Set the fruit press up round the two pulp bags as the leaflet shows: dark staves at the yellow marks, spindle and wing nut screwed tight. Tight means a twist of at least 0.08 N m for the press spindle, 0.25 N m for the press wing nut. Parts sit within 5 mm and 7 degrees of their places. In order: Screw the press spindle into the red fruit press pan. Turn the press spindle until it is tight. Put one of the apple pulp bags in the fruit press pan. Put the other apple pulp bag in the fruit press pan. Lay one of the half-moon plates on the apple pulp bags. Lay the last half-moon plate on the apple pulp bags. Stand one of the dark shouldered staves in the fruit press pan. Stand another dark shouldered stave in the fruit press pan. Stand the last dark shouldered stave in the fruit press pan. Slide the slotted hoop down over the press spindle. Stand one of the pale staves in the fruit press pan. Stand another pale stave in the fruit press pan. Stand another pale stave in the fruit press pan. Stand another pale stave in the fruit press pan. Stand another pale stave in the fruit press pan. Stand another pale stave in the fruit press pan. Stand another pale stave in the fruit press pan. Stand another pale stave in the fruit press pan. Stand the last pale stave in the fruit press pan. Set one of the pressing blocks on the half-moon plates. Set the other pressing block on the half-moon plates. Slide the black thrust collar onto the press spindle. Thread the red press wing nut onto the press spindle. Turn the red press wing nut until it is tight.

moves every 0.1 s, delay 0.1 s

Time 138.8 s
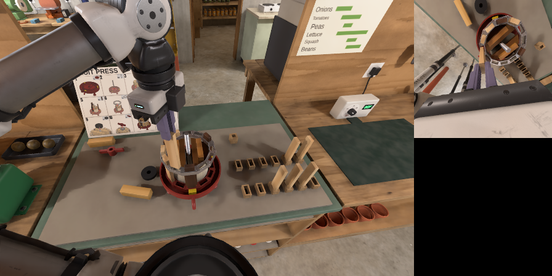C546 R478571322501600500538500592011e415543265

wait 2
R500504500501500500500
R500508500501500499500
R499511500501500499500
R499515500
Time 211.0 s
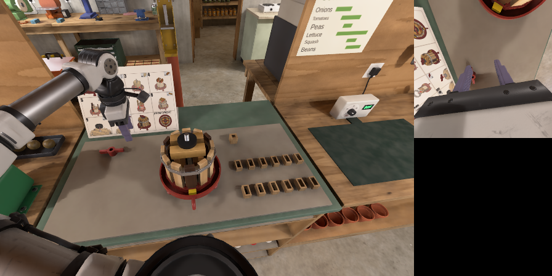C546 R433606358501600499529499404050e413553270

R450527518501483500500
R452531517500489501500
R455535517500495501500
R462539514501498501500
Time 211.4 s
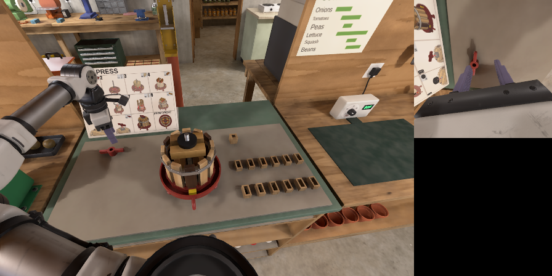C546 R412618365501600498548498412050e412560274

R472540510
R484533506
R494522504
R499511502
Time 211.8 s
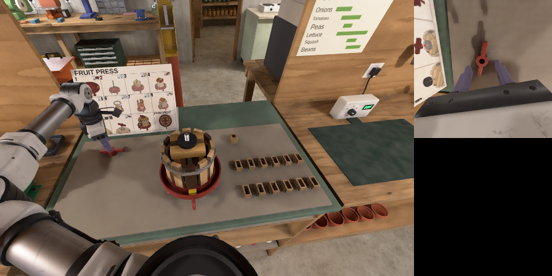C546 R402633368501600499549499413050e412569279

hold
R500500500
hold
R500500500
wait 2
R500511500500498499500
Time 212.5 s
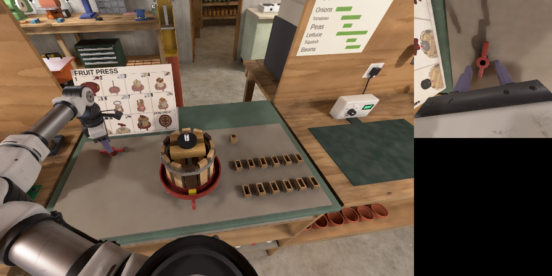C546 R402635369500600500549499413050e412570279

R499521500500496499500
R499523501
R500517501
R500509500
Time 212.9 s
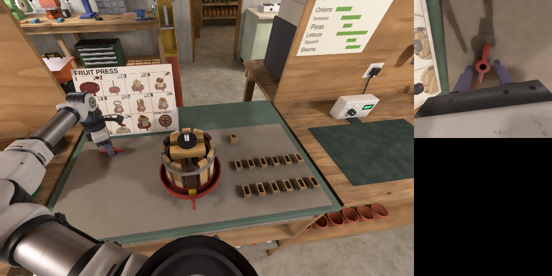C546 R402640369501600500552499414050e412573279

hold
R500500500
R500500500500500500468
hold
hold
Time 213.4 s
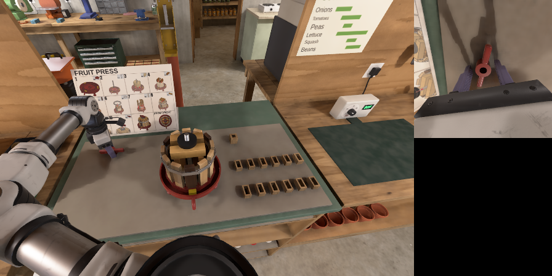C546 R402644369501600500552499414050e412575279

hold
hold
hold
hold
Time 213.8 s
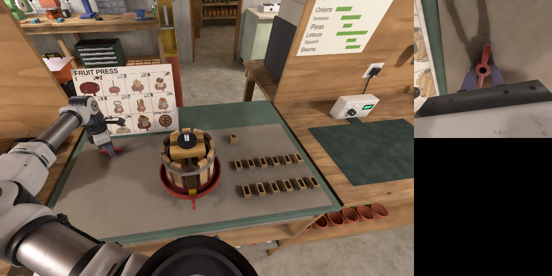C546 R402644369501600500552499414029e412575279

hold
R500493500
R502484499
R510467497
R520453493500499500500
R533448489500497500500
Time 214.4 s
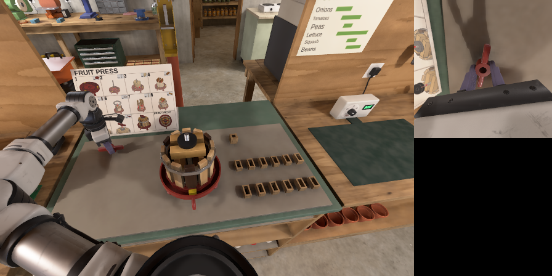C546 R403637368501600500552499414029e412571278

R543451486500495500500
R550456483499492500500
R553460482499489500500
R555463481499487499500
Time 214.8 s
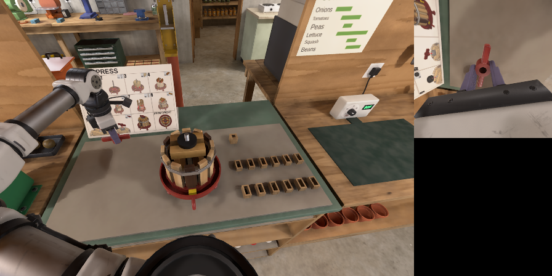C546 R419617363500600500558500418029e412559272

R556465481500486499500
R557466481500485499500
R558467481499485499500e507480499
R558468480499486499500e506487504
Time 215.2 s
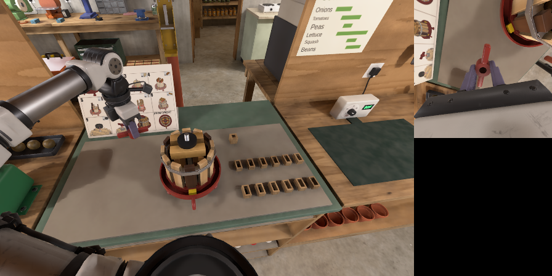C546 R439603356500600500571500429029e414547268

R558469481500487500500e508485506
R559469480500489500500e508489512
R559471480500491499500e509491516
R554477482e510489516
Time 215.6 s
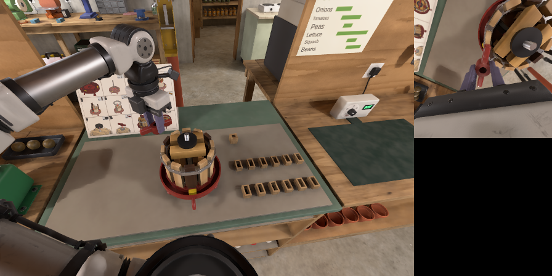C546 R466588346500600500584500446029e417541271

R546485485e510492518
R531496490e504504517
R516505495e499511513
R506506498e498509507
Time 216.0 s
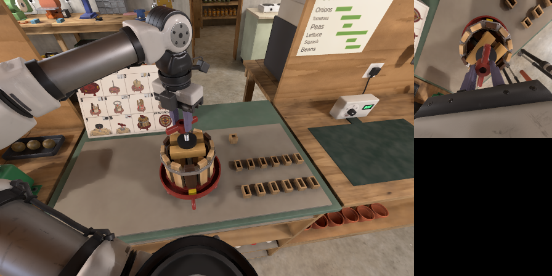C546 R483582340500600500586500449029e420539277

Re500503503
hold
hold
hold
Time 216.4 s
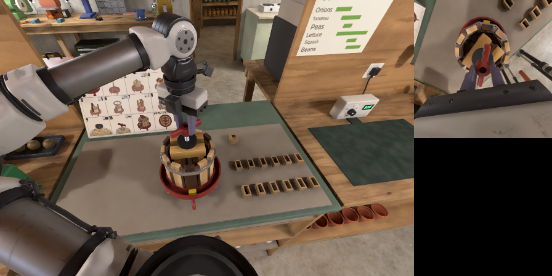C546 R486584339501600500586499449029e420542279

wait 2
R499500500
R499501500
R499503500
R499504500
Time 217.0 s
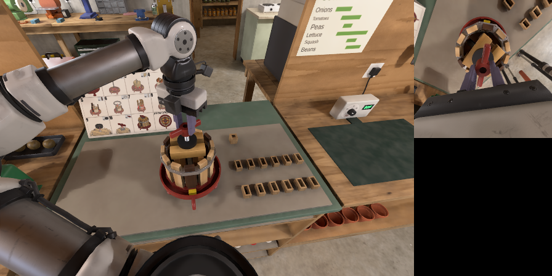C546 R486584339501600500586499449029e420542279

R500505500
R500505500
R500505500
R500504500
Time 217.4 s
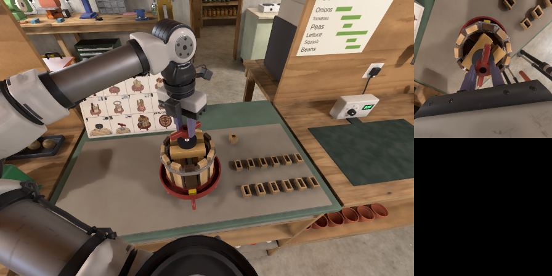C546 R486587339501600500586499449029e419543279

R500499500
hold
hold
hold
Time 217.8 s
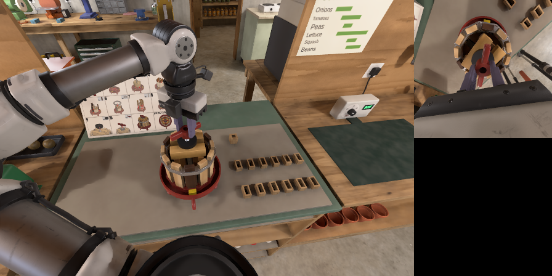C546 R486587339501600500586499449029e419543279

hold
hold
R499499500500521500500
R499499500500543500500
R499499500500553500500e497522513
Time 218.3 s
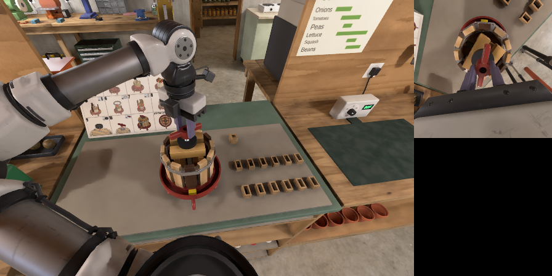C546 R485587339501600500574499433029e419544280

R500499500500553500500e500509507
R500499500500554500500e501499501
R500499500500554500500e501499501
R499499500500553500500e501496499
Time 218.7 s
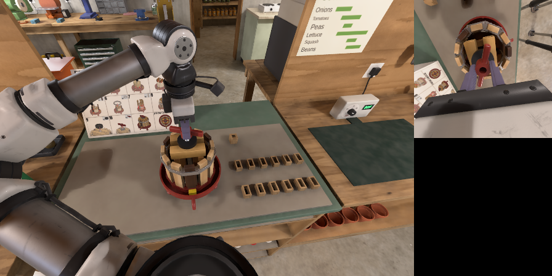C546 R486587339501600500506500400029e418550283

R499499500500552500500e500500500
R500499500500543500500e501496498
R500499500500531500500e502495499
R500499500500517500500
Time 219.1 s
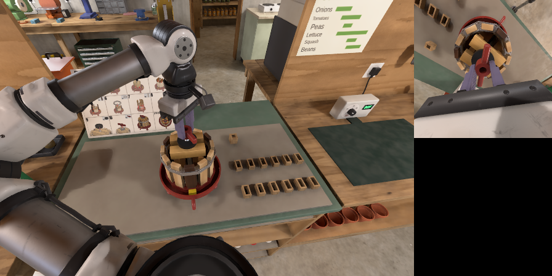C546 R486587339501600499443500418029e418549282

hold
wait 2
R499500500500500500540
R499500500500500500540
R500500500500500501540
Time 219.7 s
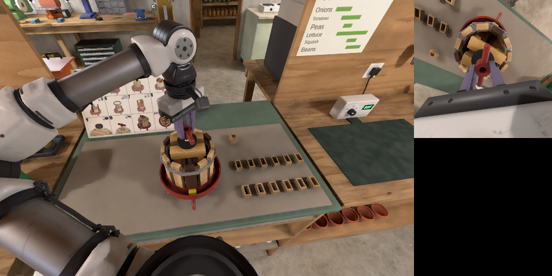C546 R485587339501600499435500424029e418549282

R500500500500500500540
R500500499500500500540
R500500500500500500538
R500500500
